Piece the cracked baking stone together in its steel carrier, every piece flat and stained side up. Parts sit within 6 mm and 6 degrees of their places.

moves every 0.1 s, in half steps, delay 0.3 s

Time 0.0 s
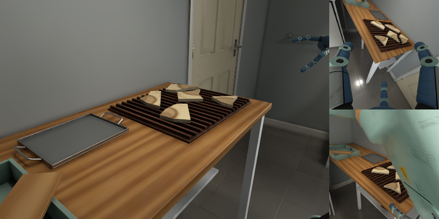C522 R649534501410539482487515598142t500418647i571541647m429541647e684446457

hold
B501501499
B504504498
B508508496
B512512494
B516515491
B519519489
B522522487
B525525486
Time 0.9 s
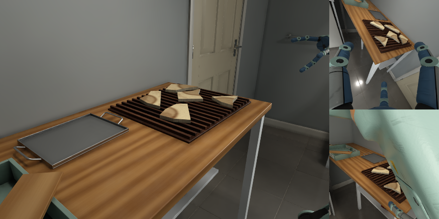C522 R645534499409539484489515598142t500418647i571541647m429541647e678446454

B529528484
B531530483
B533532481
B535534481
B536535480
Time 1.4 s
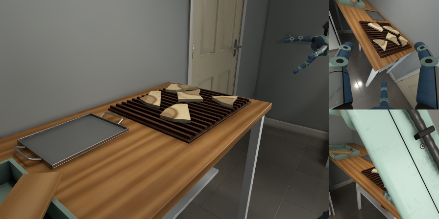C522 R633534492409539489494515599142t500418647i571541647m429541647e662446445

B537536479
B539537478
B539537479
B539537479
B538537479
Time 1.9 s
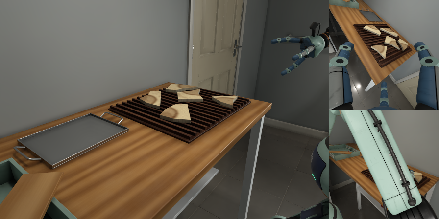C522 R614534484408539496502515599142t500418647i571541647m429541647e640446435

B536536479
B535534480
B534533481
B531530483
B529528484
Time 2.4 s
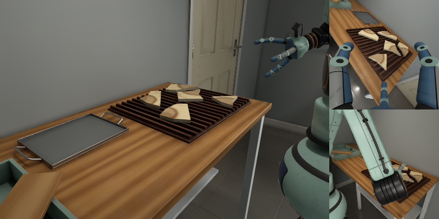C522 R593534477408539503510515598142t500418647i571541647m429541647e615446426

B526525485
B523522487
B519519489
B516517491
B512513493
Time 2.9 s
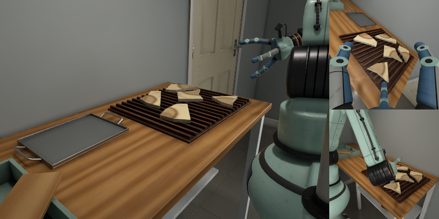C522 R576534473408539510517515597142t500418647i571541647m429541647e597446421

B509509495
B505505497
hold
hold
R492504498493498493500t500503500i497498500m503498500
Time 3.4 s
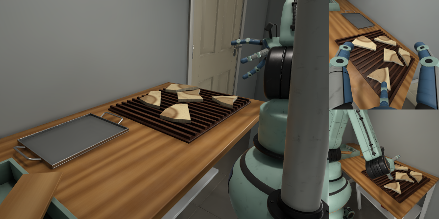C522 R570534471409539512519515597142t500418647i571541647m429541647e589446419

R479508496483496485500t500505500i496498500m504498500
R466512493478492475500i496498500m504498500
R462518493472490466500t500504500i496498500m504498500
R461522495471492456500t500503500i496498500m504498500
R462526498471494447500t500503500
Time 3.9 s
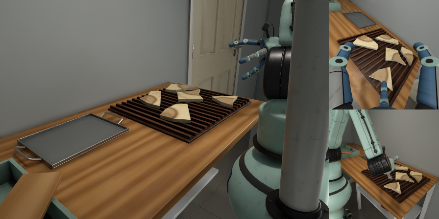C522 R566536470413550504518524596138t500423647i567539647m433539647e584444418

R461528502479496442500t500503500
R462530512489498442500t500505502i492495502m508495502
R461534525500500439500t500501500i500500499m500500499
R457534539511502444500t500507501i490494502m510494502
R447534552525504452500t500498499i503501499m498501499
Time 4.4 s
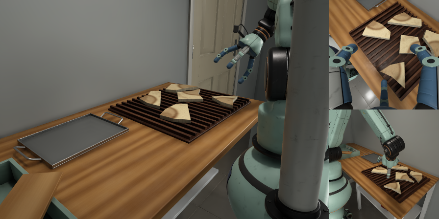C522 R557543469442581486527534590129t500427647i563536647m437536647e569440413

R436534559533504462500t500498499i504502499m497502499
R422534558538504472500
R416530552538502484500i503502499
R423524542532500494500
R432520531528500501500
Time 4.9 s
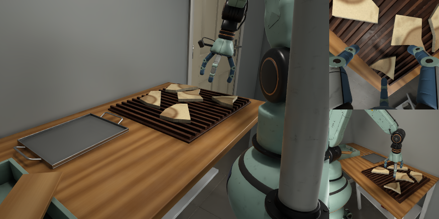C522 R543554483484599505539502592125t500429647i561535647m440535647e556440411

R451516519521500501500m499500500
R465512511513498501500
R482506506
R497502501502500501500
hold
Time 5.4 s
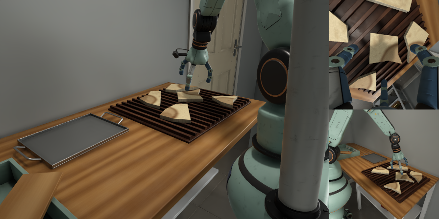C522 R525559493490595530538476589128t500428647i562536647m438536647e549442413

hold
R498512508494500499500
R495522516486500496500
R493528519473502490500
R493528519465502488500
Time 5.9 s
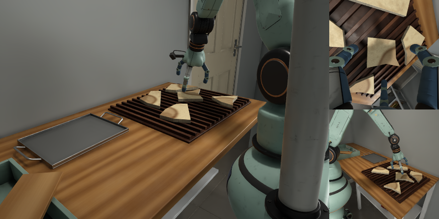C522 R524560493489595531538475589128t500428647i562536647m437536647e548443414

R493534515465500488500
R495538511471500489500
R498540508484502495500
R498536503
R500532500
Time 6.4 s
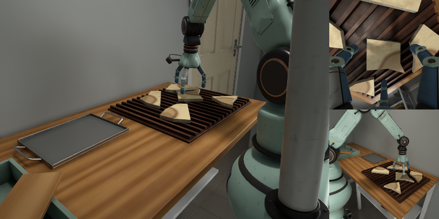C522 R522568497498600504537497593128t500428647i563536647m437536647e543455430

R500526500t500506500i495497500m505497500
R500514500t500512500i490494500m510494500
Rt500511500i490494500m510494500
Rt500508500i496498500m504498500
Rt500498500
